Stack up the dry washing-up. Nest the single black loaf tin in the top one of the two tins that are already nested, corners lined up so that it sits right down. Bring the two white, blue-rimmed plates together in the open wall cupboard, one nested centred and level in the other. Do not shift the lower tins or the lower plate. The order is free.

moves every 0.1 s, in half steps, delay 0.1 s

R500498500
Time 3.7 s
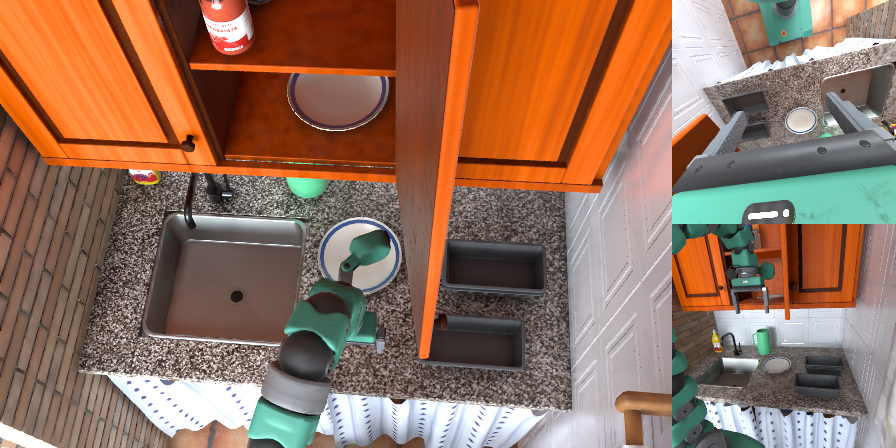C564 R485835350500600500400499510110e464772295

R500500500
R500508500e500510500
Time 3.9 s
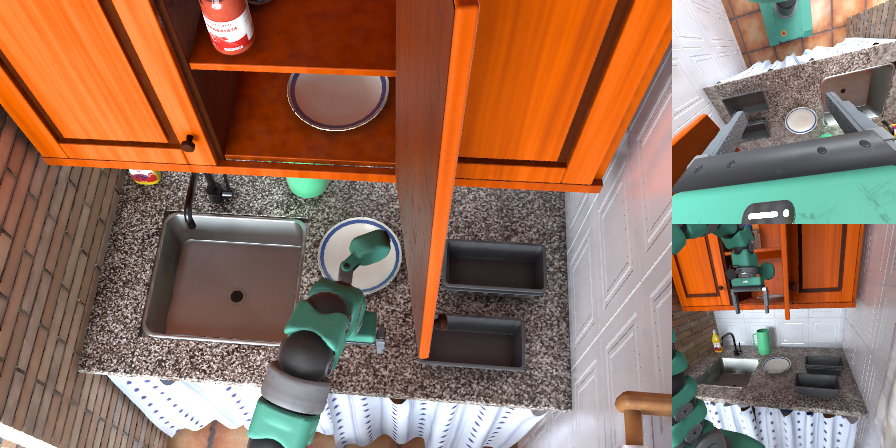C564 R485835350500600500400500510110e464772295

R499518497e500522500
R499528497e500534500
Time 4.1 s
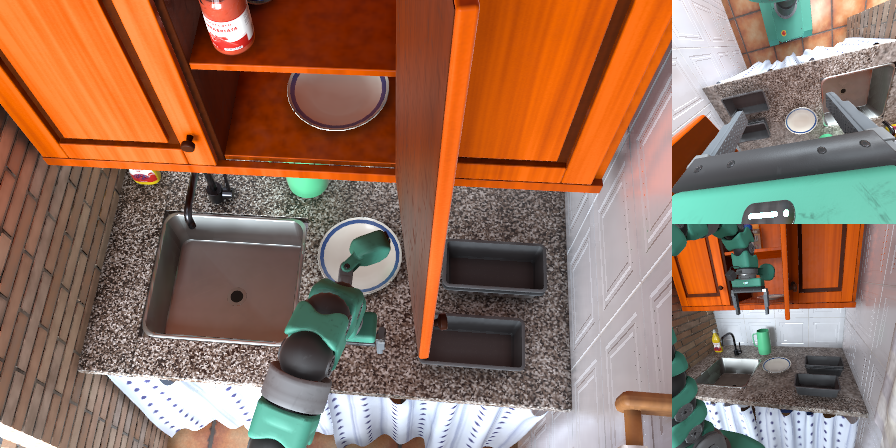C564 R485837350500600500400500510110e464773295

R500538500e500542500
R500546500e500544500
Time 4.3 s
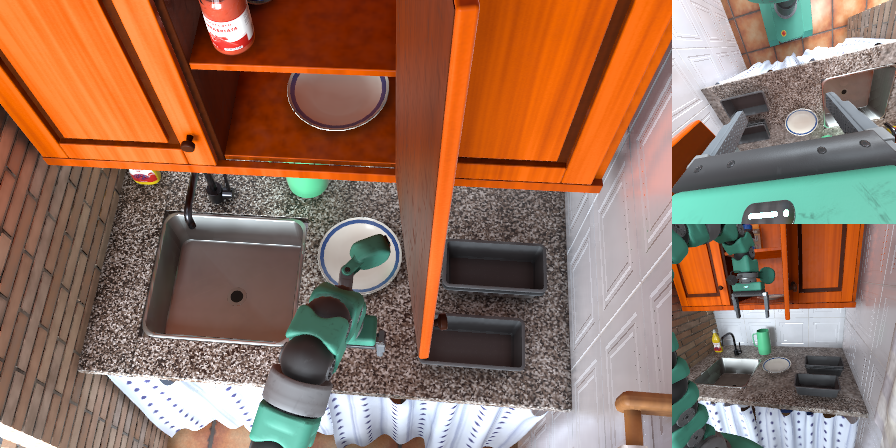C564 R485840350500600500400499510110e464777295

R500552500e501544498
R501546498e501542498
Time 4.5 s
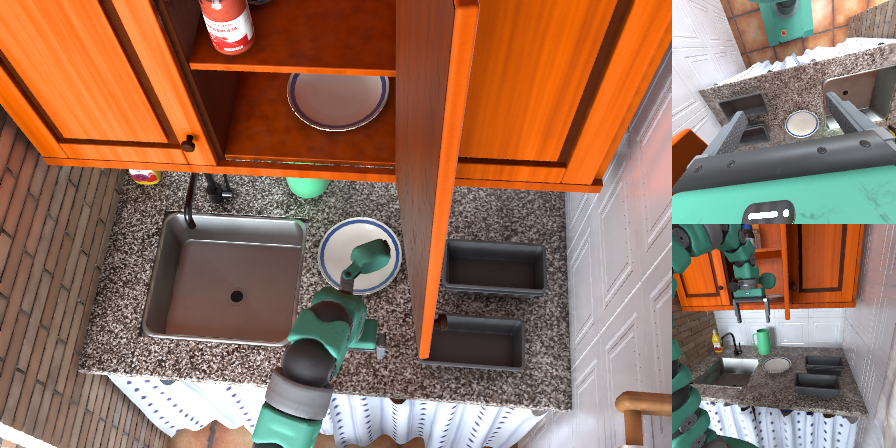C564 R485846350500600500400499510110e464782295

R500540500e500542500
R500538500e500542500
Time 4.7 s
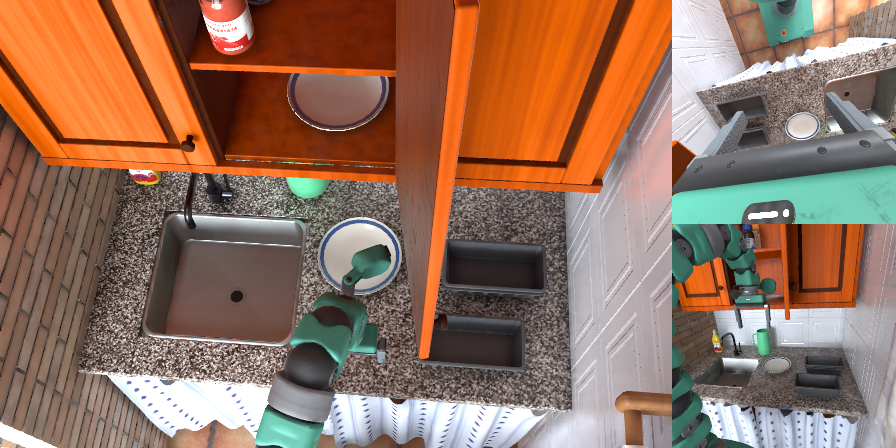C564 R485851350499600500400499510110e464786295

R500540500e500542500
R501538498e500540500
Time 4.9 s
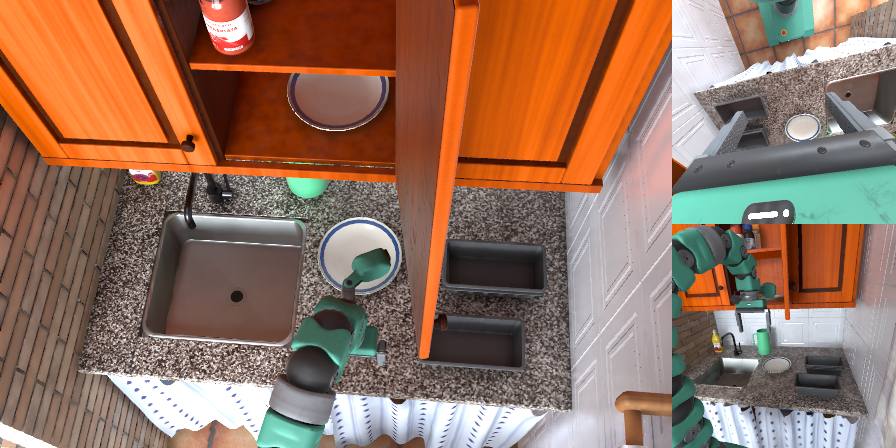C564 R485856350500600500400500510110e464791295

R498534499e498540499
R498536499e500542500
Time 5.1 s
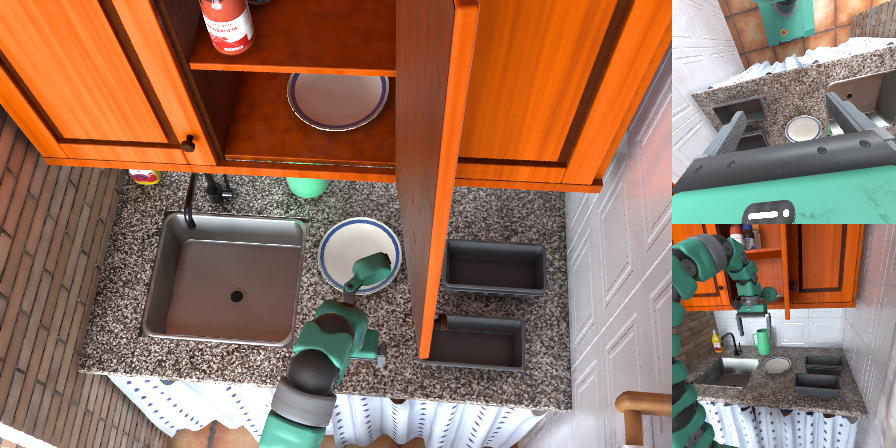C564 R485860350499600500400499510110e464795295

R500542500e500544500
R500542500e500542500
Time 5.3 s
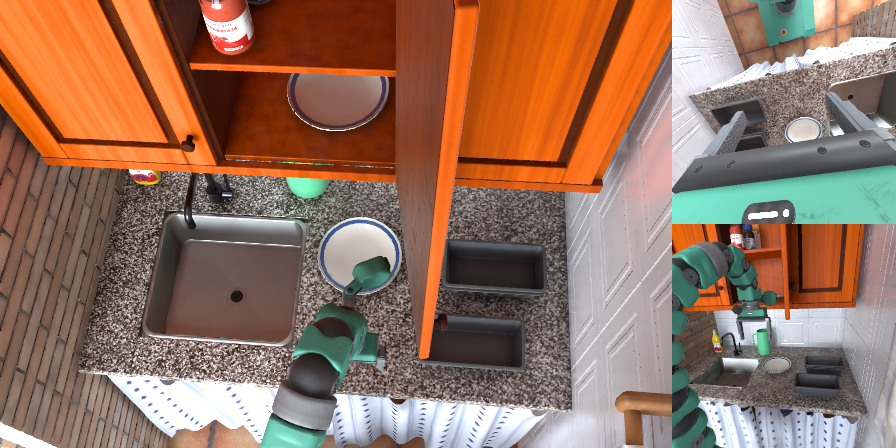C564 R485865350500600500400500510110e464799295

R500538500e500540500
R501538498e500540500
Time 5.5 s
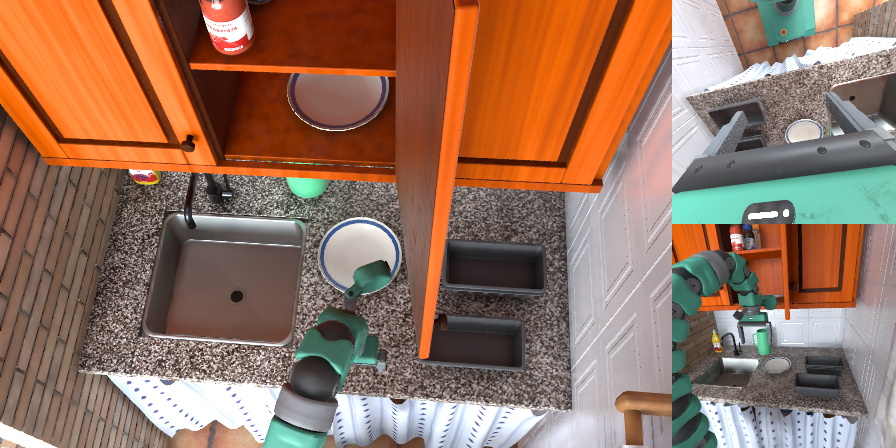C564 R485868350499600500400499510110e464804295

R501538498e500542500
R500538500e500542500
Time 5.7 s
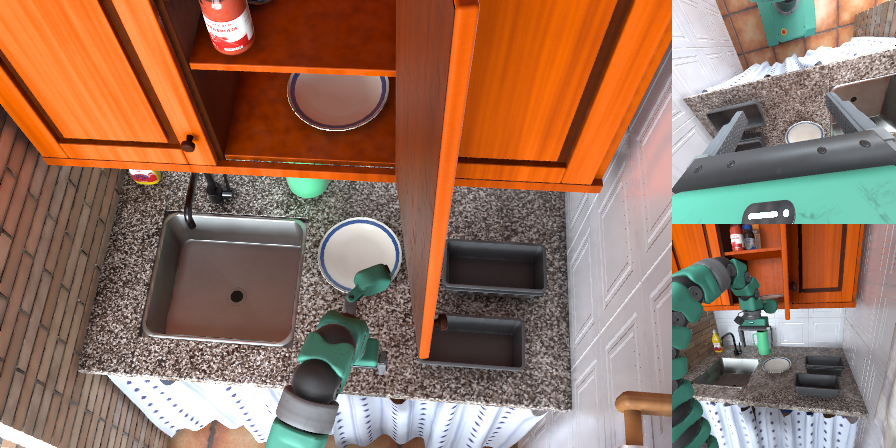C564 R485874350499600500400499510110e464808295

R500538500e500542500
R500538500e500542500
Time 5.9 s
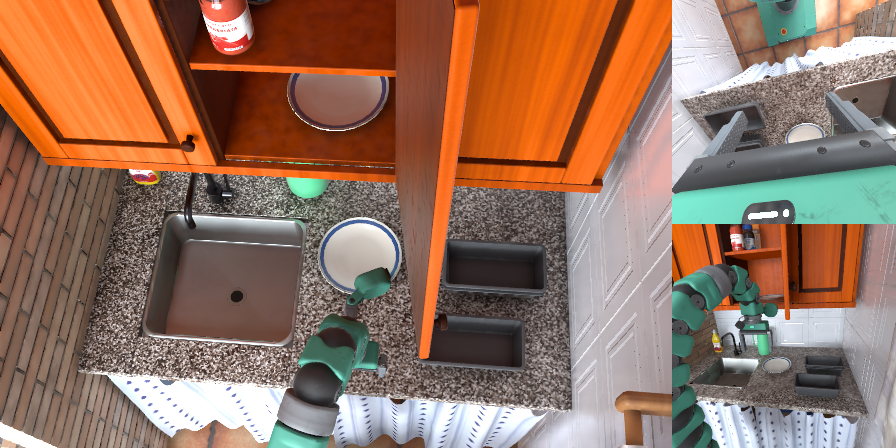C564 R485878350500600500400499510110e464813295

R498540499e500542500
R498540499e500542500
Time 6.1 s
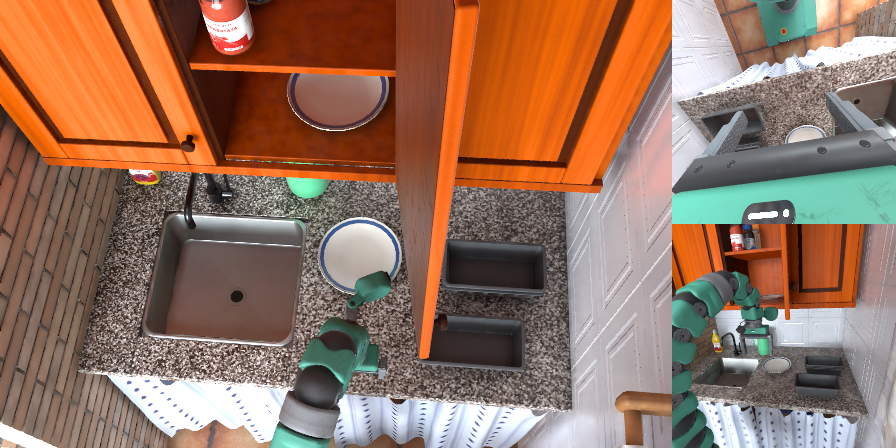C564 R485882350500600500400499510110e464817295

R501534498e500542500
R501526498e500538500
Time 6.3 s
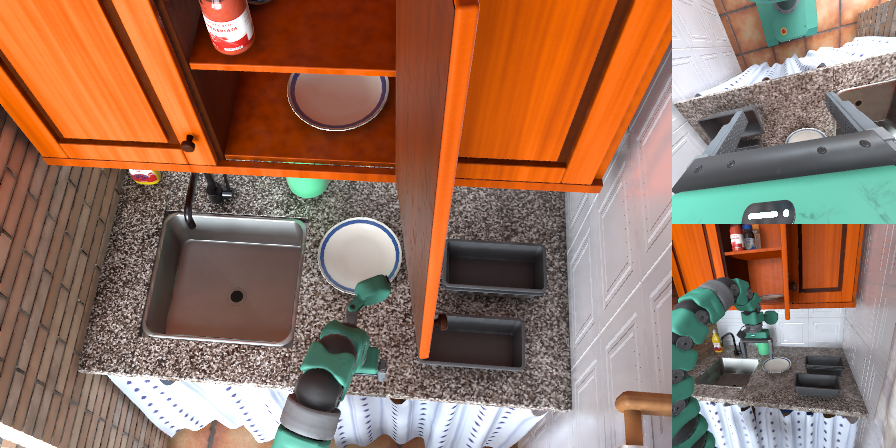C564 R485887350500600500400499510110e464822295

R500516500e500526500
R500506500e500512500
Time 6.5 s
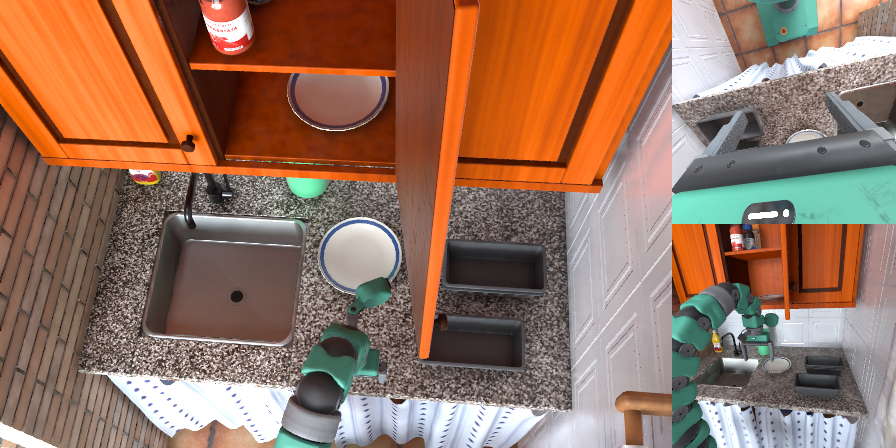C564 R485890350500600500400499510110e464826295

hold
hold
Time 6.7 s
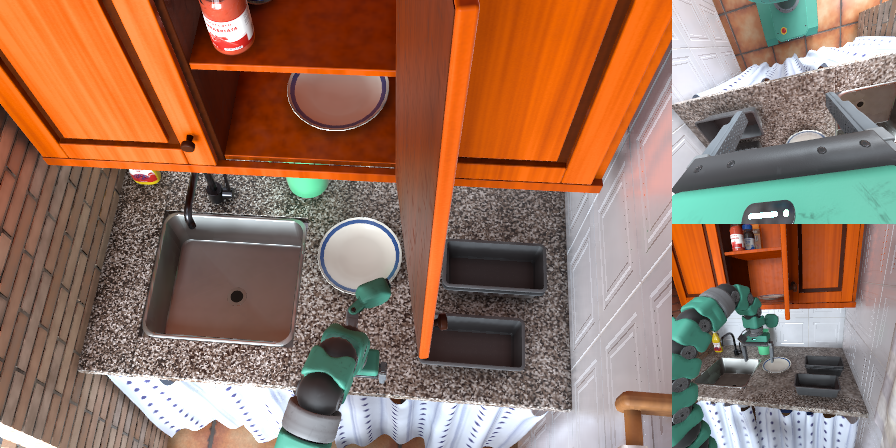C564 R485890350500600500400500510110e464827295

hold
hold
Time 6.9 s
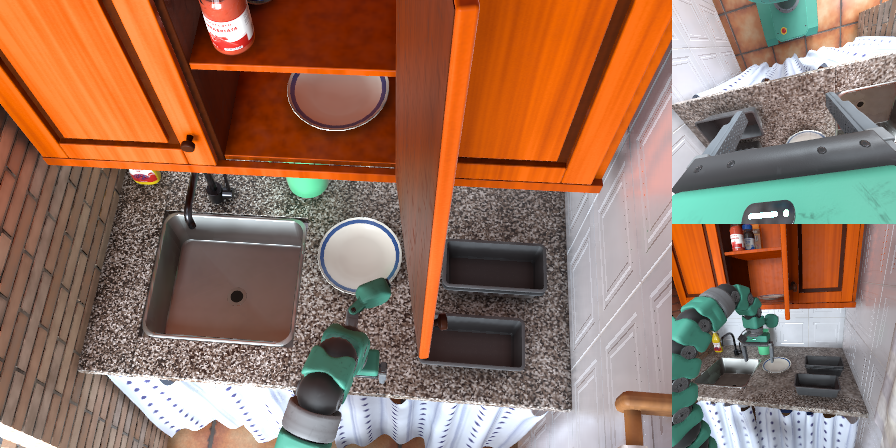C564 R485890350500600500400500510110e464827295

R502512501504508501460
R505526503510516500460
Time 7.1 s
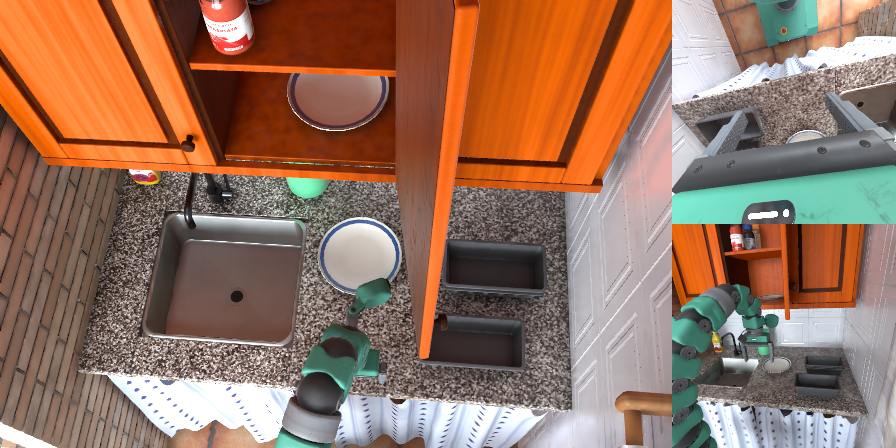C564 R485890351500600501401499510110e464827295

R511536505514526497460
R513544506518532498460
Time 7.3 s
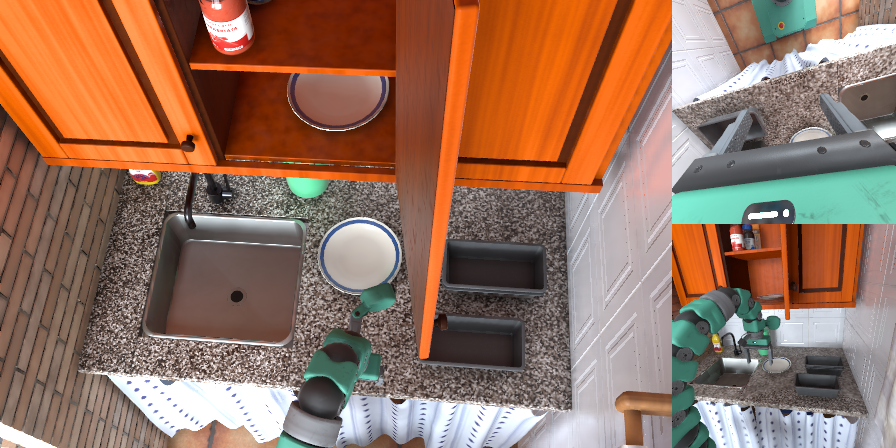C564 R486893351500600504401499516095e464828293

R514548507521534497470
R514548505521532497500
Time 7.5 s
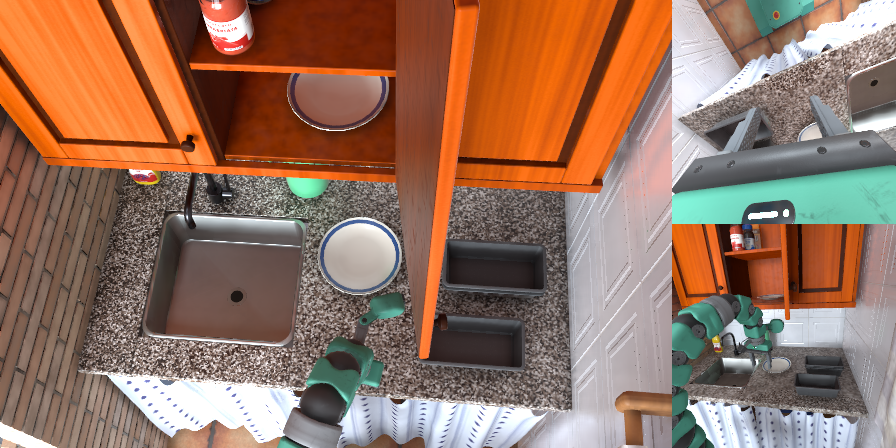C564 R488900352501599511405498530070e463829290

R514548507519532496500
R515548506519534496500
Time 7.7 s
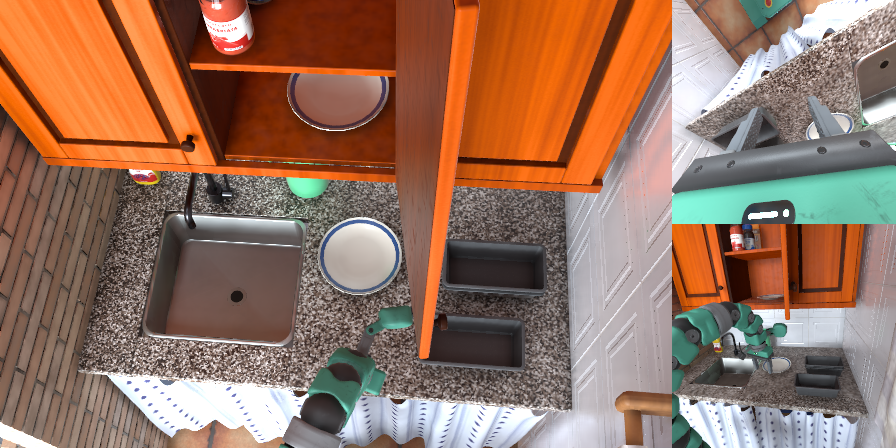C564 R489905353504598518409496541049e461831287

R515548506521534497500
R517546507521534497500
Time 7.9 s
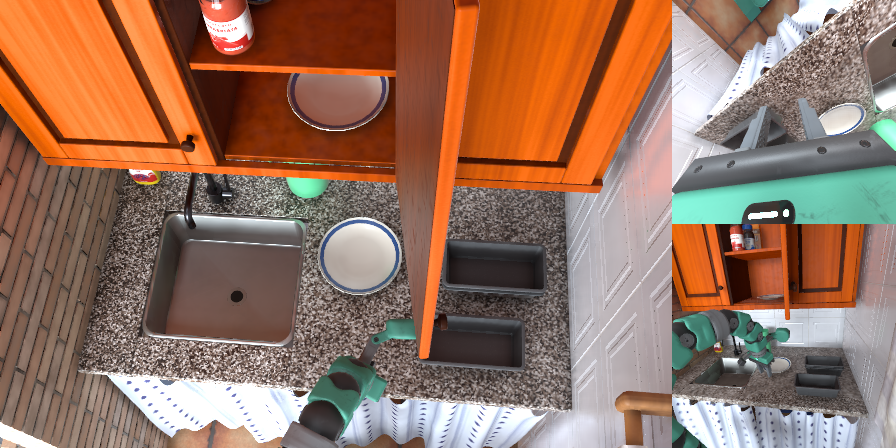C564 R491910353508597524415494552040e459833286

R522544507519534496500
R529540508519534496500
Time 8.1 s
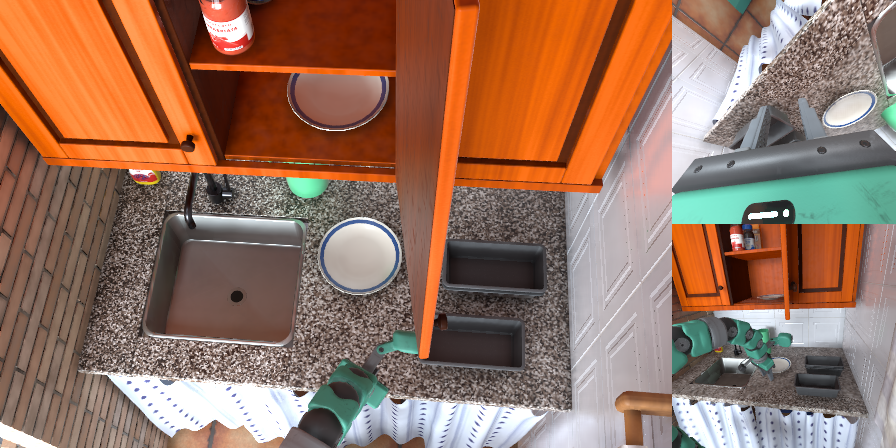C564 R493916354512595530422490562040e456835284

R535532509521534497500
R539530510521534497500
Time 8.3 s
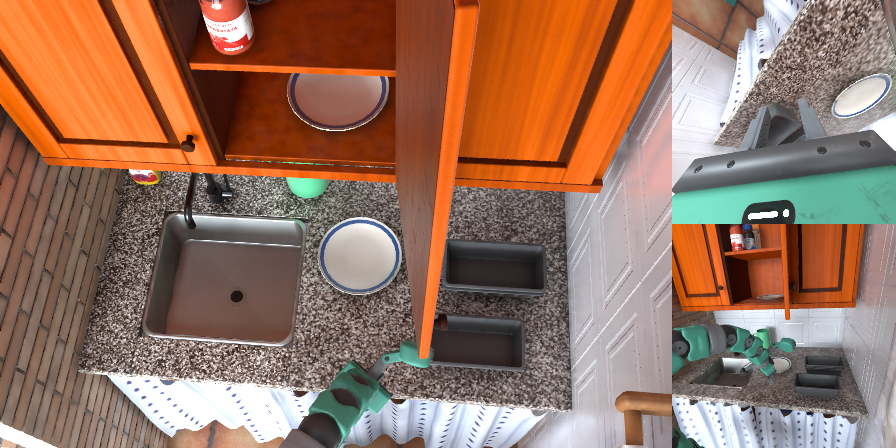C564 R496920355517592535431486571040e455838285

R545526512519534496500
R551522513519534496500
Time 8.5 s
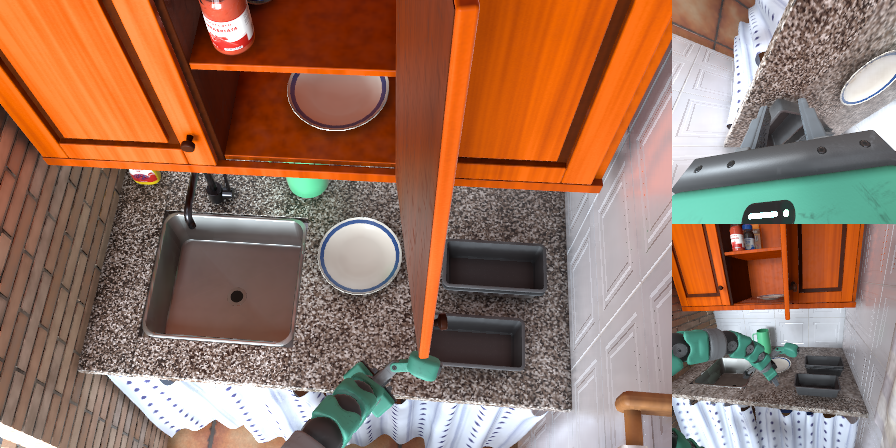C564 R501923356522589539440481578040e454840285

R556520514519534496500
R560516514519534496500
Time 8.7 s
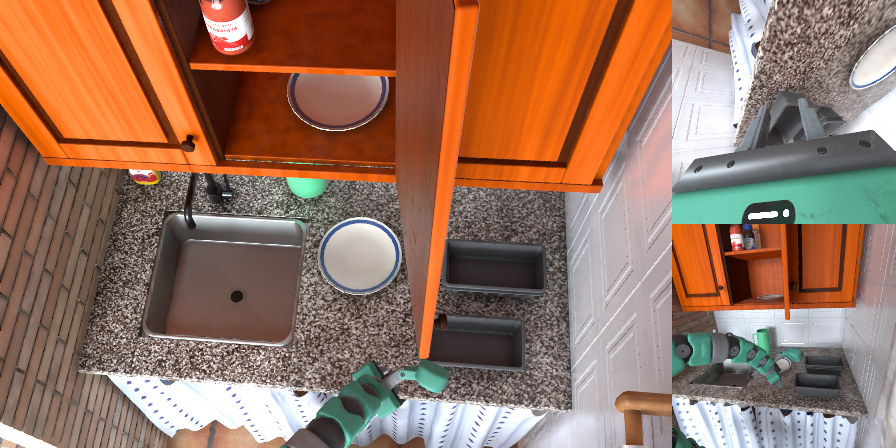C564 R507926357528586542450476583040e454841287

R562514516519534496500
R563514514521534497500
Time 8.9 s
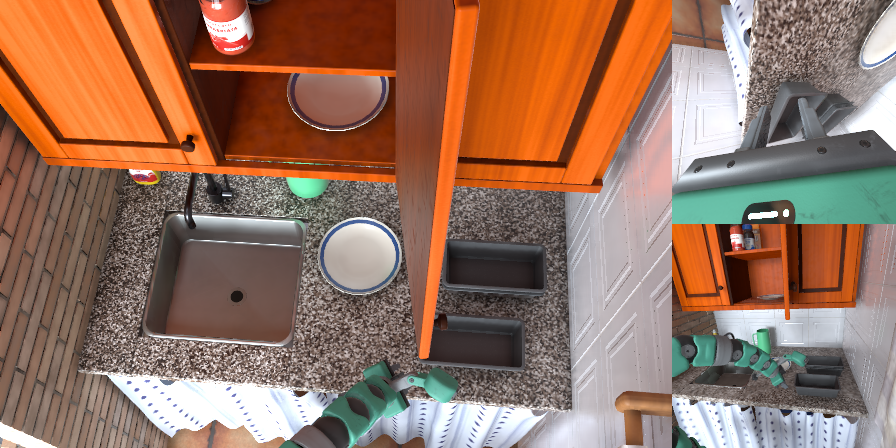C564 R513928359534583544461470587040e455843290

R563516511521534497500
R564516512519534496500
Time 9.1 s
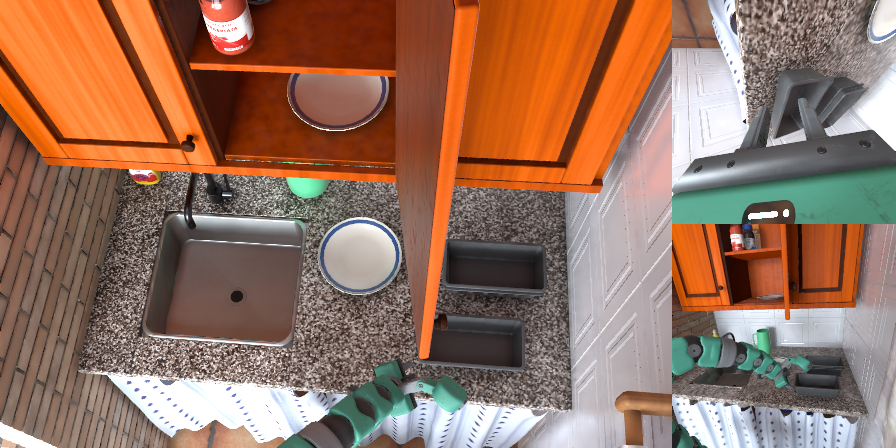C564 R520930360540580546472463589040e457845294

R563514514519534496500
R563514514519534496500
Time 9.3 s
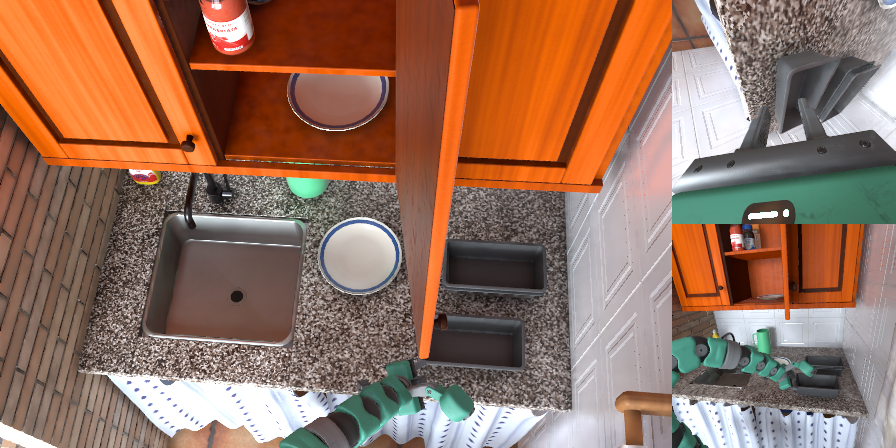C564 R527932362546576545483458589040e459847297

R561512513519534496500
R559514513519532496500
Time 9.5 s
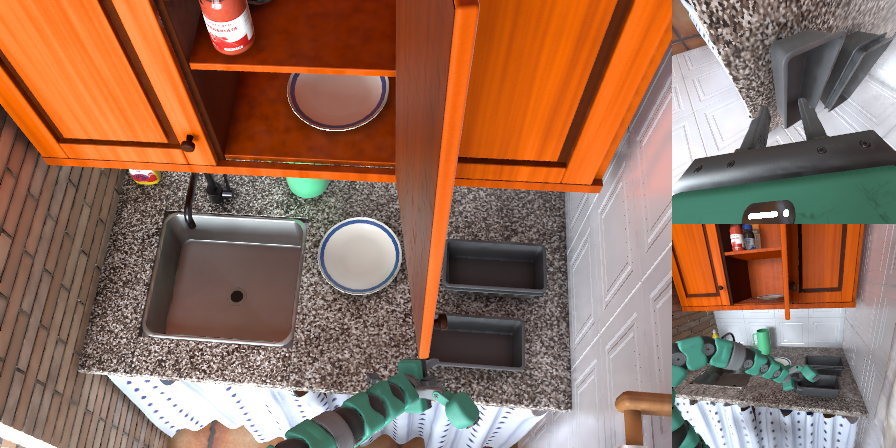C564 R533934363552573544493451587040e460849302

R549510509515526496500
R534506506511520498500
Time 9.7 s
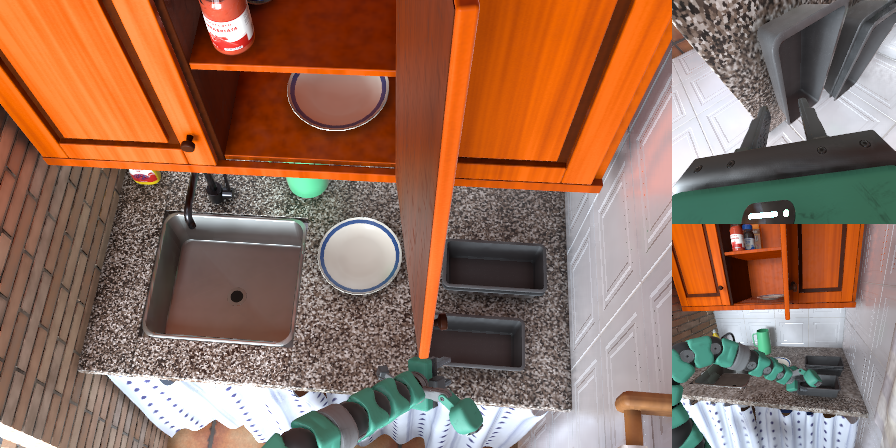C564 R539935364558569543503446584040e462851307

R518500505
hold
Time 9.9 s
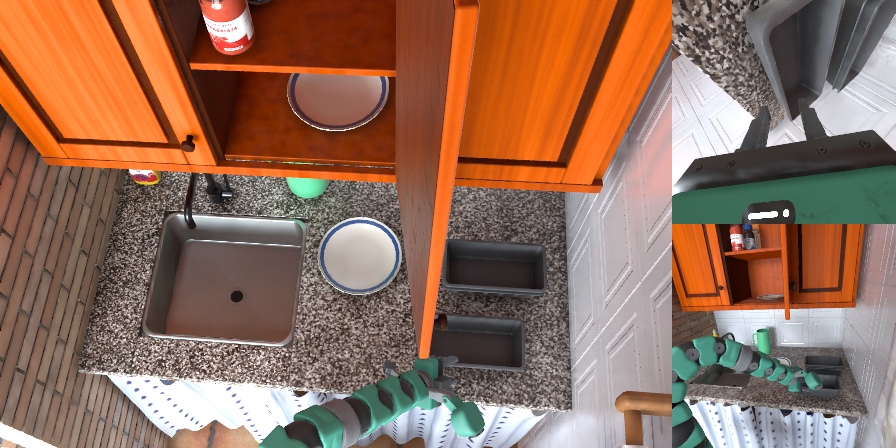C564 R543936364561568541508443582040e463853311

hold
hold
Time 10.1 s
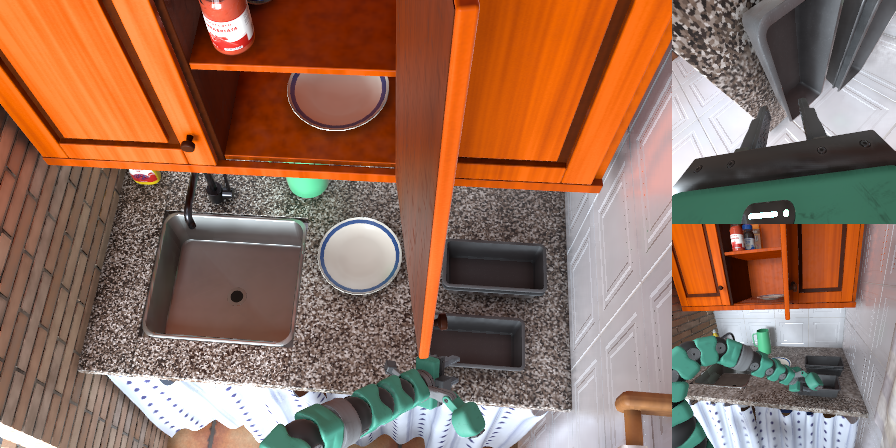C564 R543936365561567541508443582040e464853312

hold
hold
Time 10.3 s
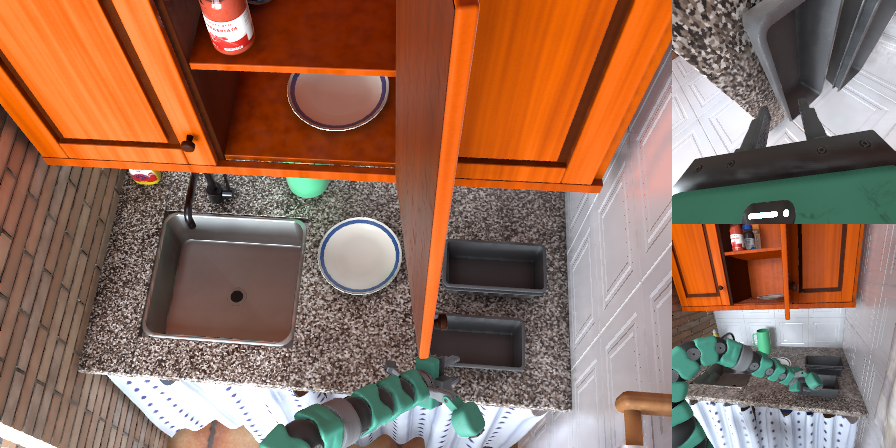C564 R543936365561567541508443582040e463853312

R501496498
hold
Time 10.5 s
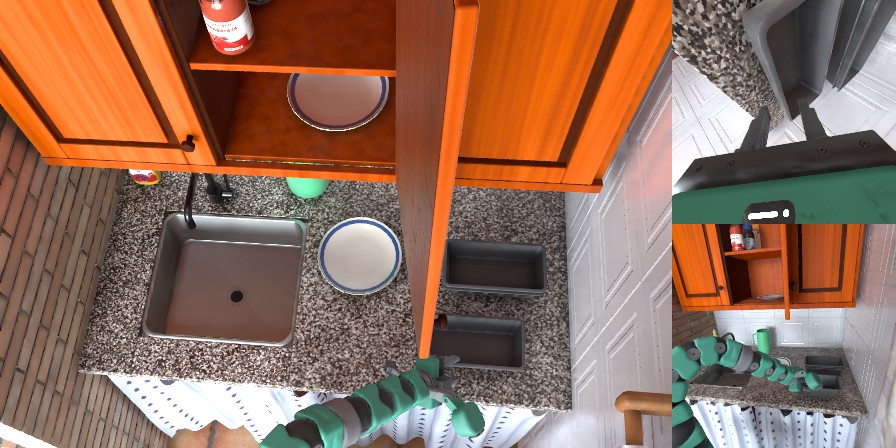C564 R543936365561567541508443582040e463853312

hold
hold
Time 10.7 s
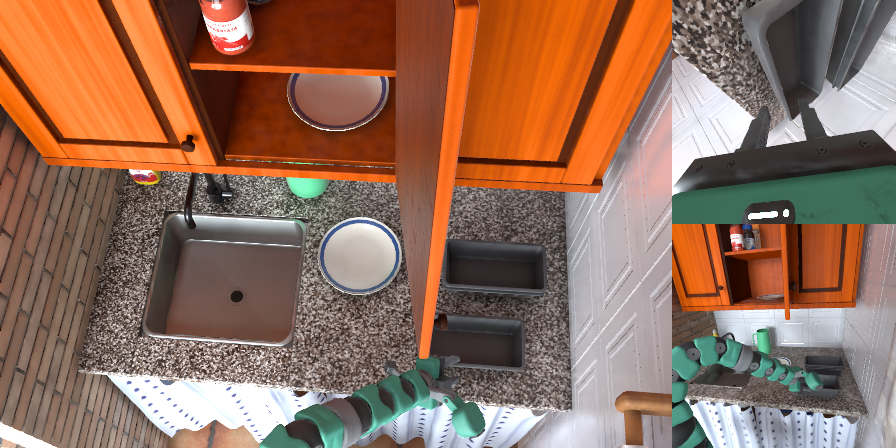C564 R543936364561567541508443582040e464853311

R513512506500502500500
R525526512
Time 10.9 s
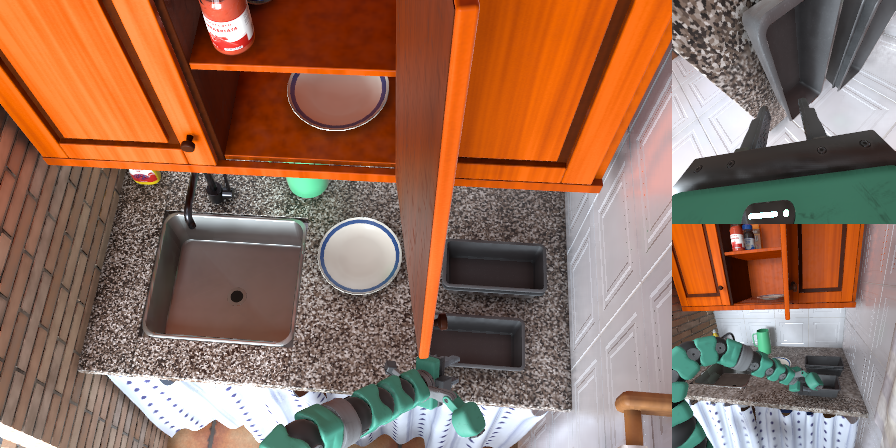C564 R543936365561567541508443582040e464853311

R536538518500502500500
R538536516
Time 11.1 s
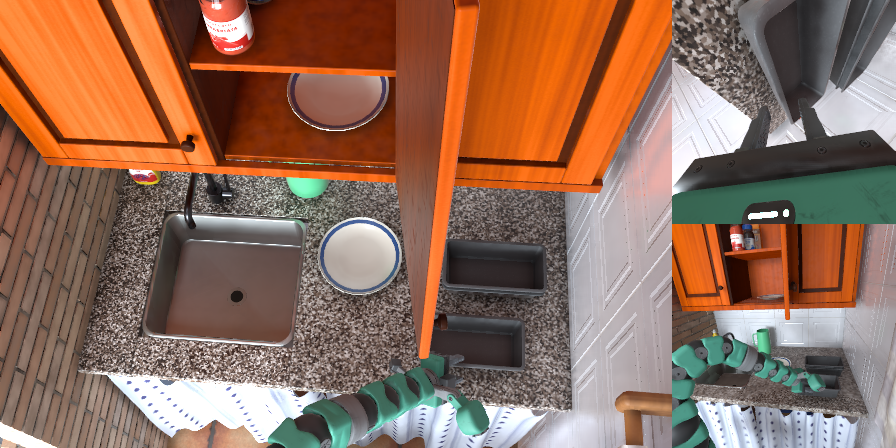C564 R547940366561568541509443582040e467855314

R532528517
R521520512
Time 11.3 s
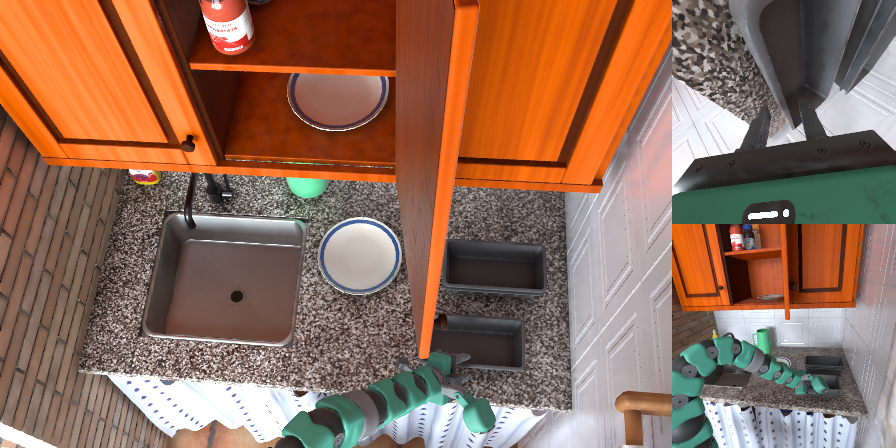C564 R551944368562568540509443582040e473856317

R510510507
hold
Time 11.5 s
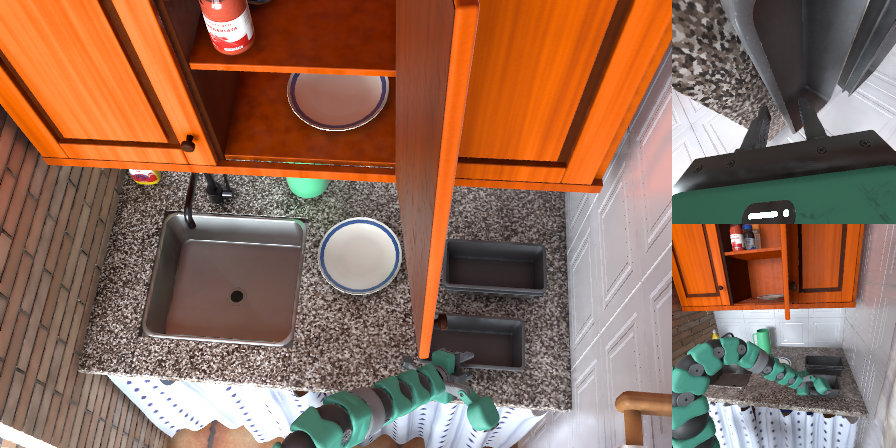C564 R553946369562568540509443582040e476858319

hold
hold
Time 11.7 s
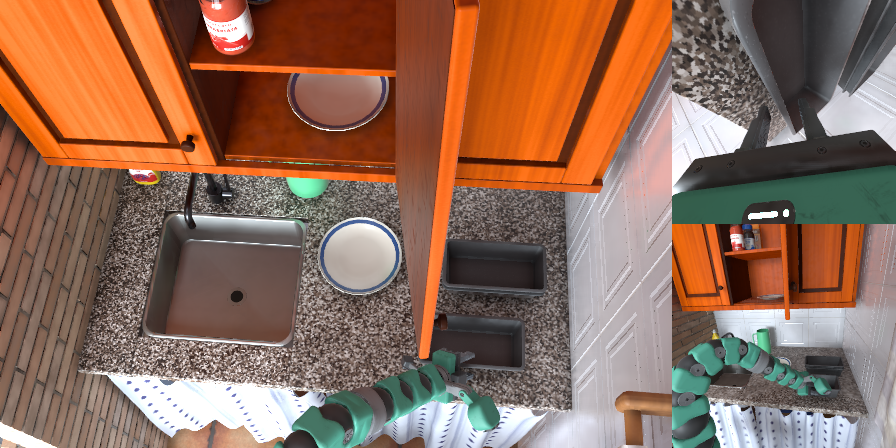C564 R553946369562567540509443582040e477858320

hold
R501498498500500500460
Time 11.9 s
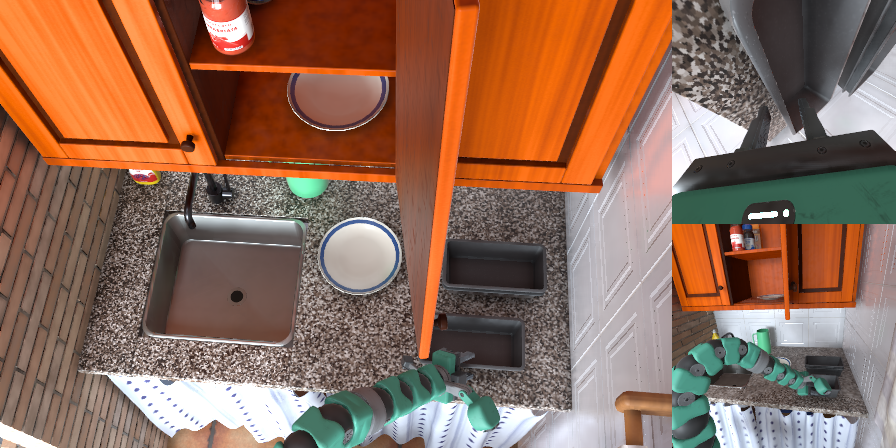C564 R553946369562567541509443582040e477858320

hold
hold
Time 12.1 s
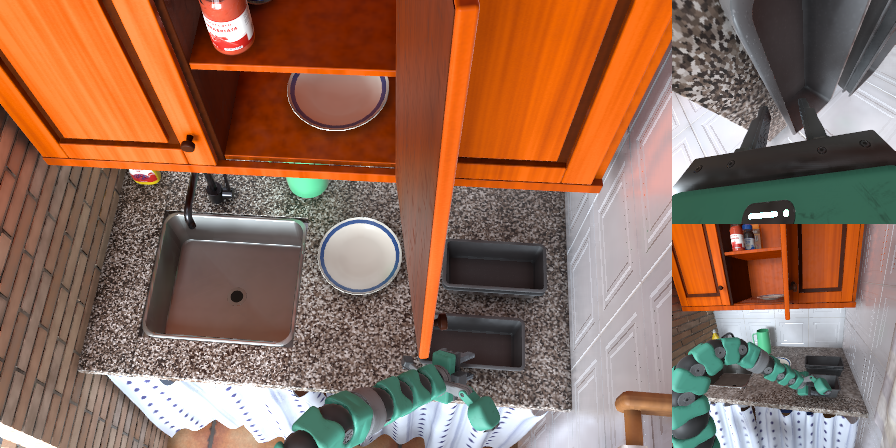C564 R553946369562567540509443582040e477858320

hold
hold
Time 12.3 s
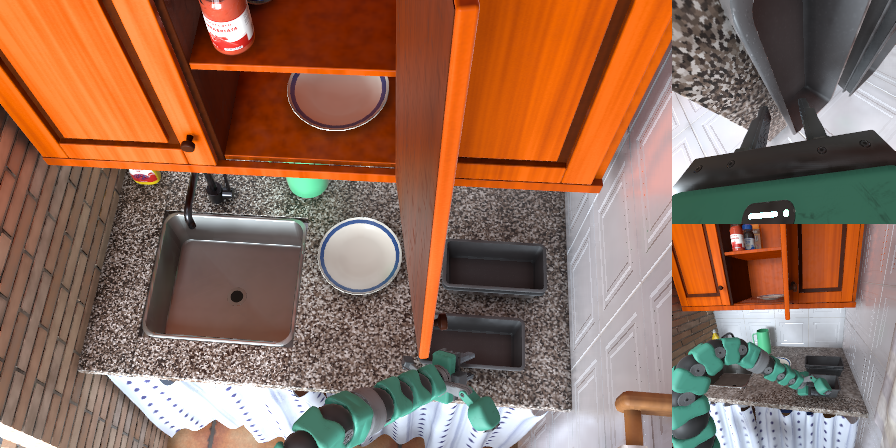C564 R553946369562567541509443582040e477858319

hold
hold
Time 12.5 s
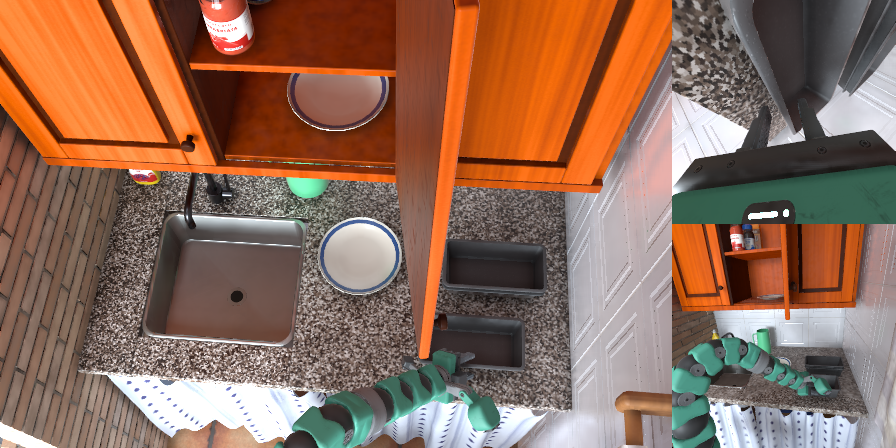C564 R553946369562567541509443582022e477858319

hold
hold
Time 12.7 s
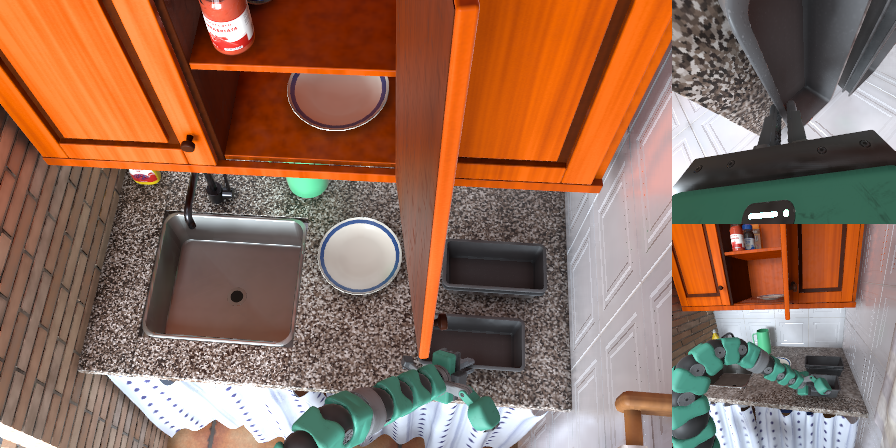C564 R553946369562567541509443582010e477858319

hold
R498484499
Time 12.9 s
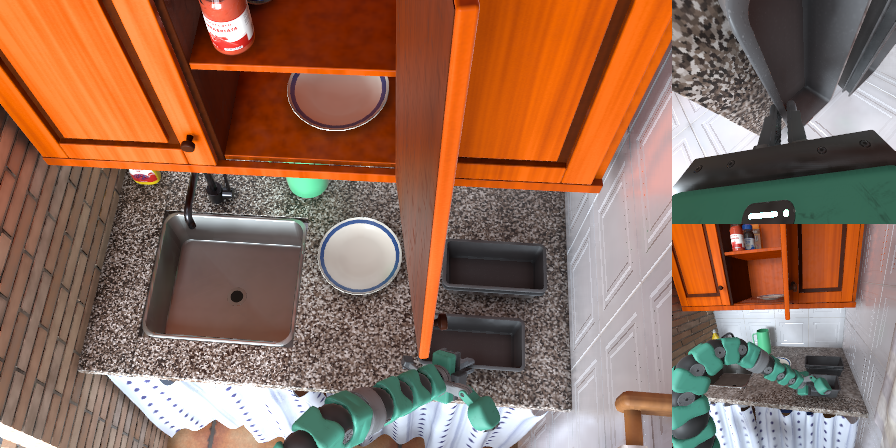C564 R553946369562567541509443582010e477858320

R498458499
R500426500
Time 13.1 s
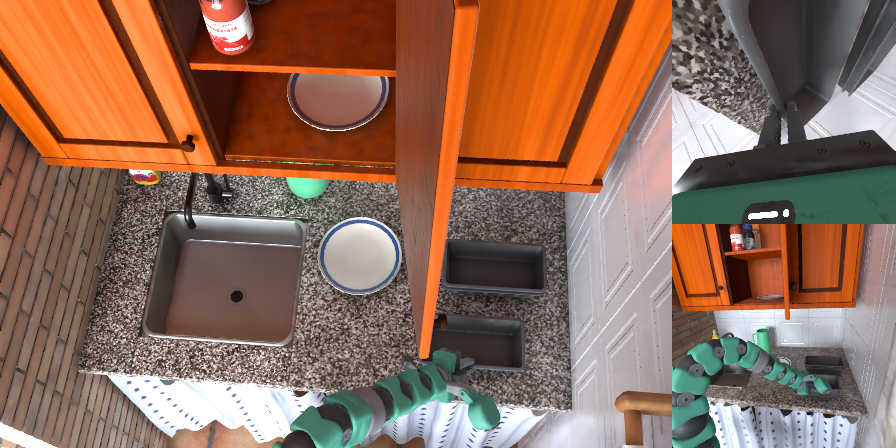C564 R553944369561568540509444582010e476858320

R501398498
R504392515
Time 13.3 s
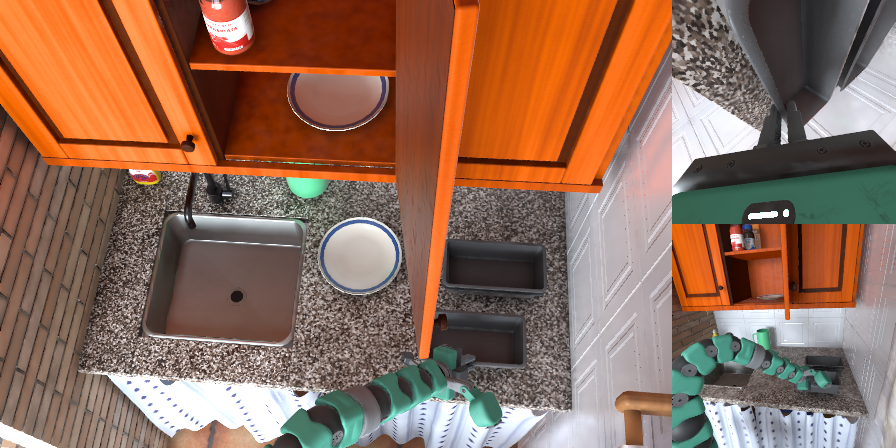C564 R552936369561569540509444582010e472855318

R515400539
R527428567
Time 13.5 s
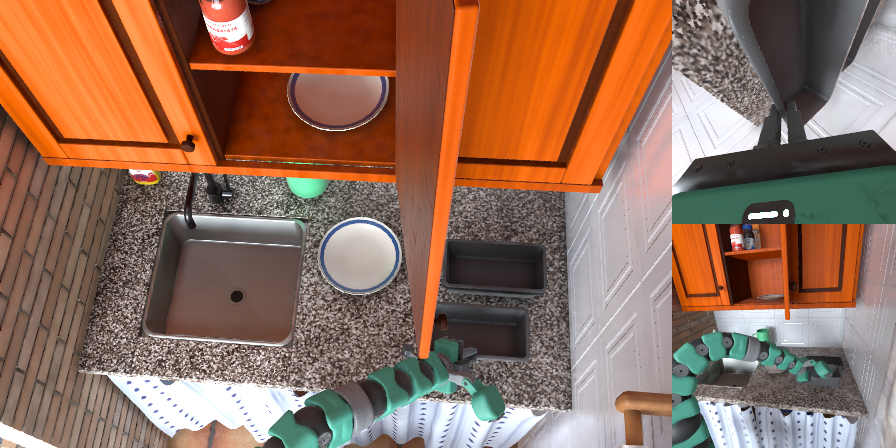C564 R553925371561569540509444582010e468852317

R534462589
R539490602
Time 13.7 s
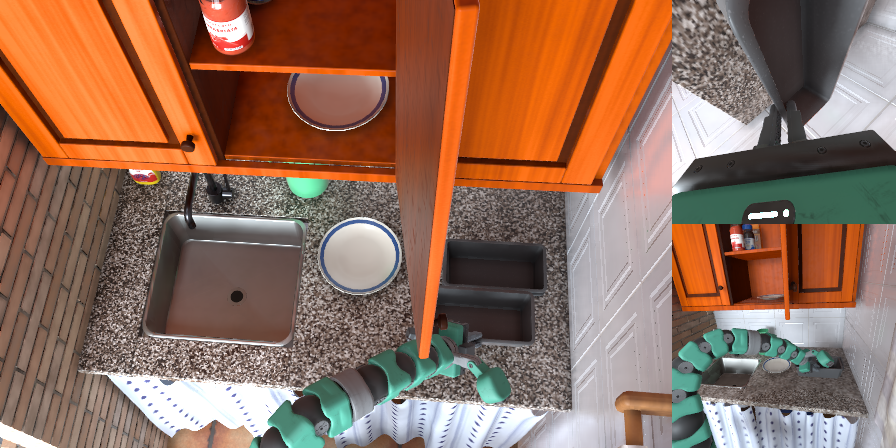C564 R556918379561569539509444582010e467851322

R542498606
R541498603
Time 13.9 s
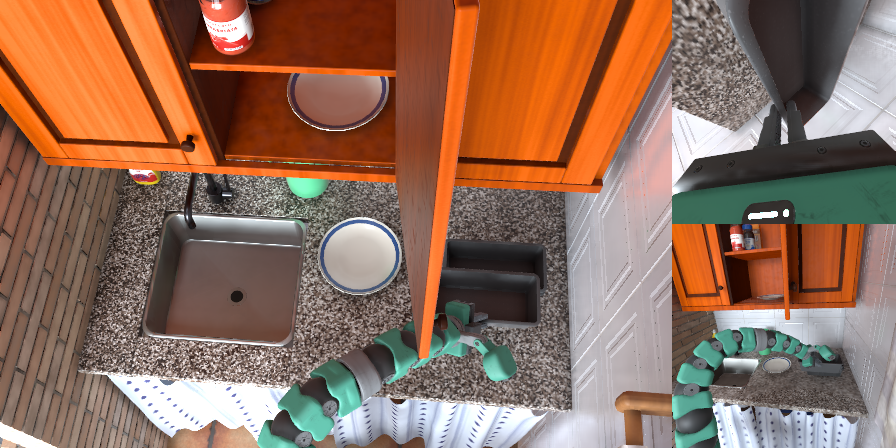C564 R561918391561568539510444582010e471854331

R539498602504500498500
R535498591
